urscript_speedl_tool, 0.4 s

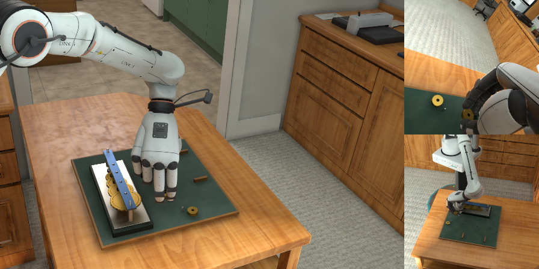R -41 714 870, 0 100 0, -1 0 -100, 18, tips 21 46 176, 33 84 178, 9 85 178, -14 58 83, -30 58 75. Base. Camera 792, 4 53 85, 100 -7 0

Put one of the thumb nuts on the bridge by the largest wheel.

speedl(in_tool([-0.044, 0.039, -0.128, 0.00, 0.00, 0.00]), a=5)
rq_move(251)
set_thumb([0.000, 0.008, -0.002])
set_index([-0.003, -0.004, -0.003])
set_middle([0.000, -0.003, -0.002])
set_ring([-0.003, 0.004, -0.004])
set_little([-0.002, 0.004, -0.004])
set_base([0.000, 0.000, 0.000])
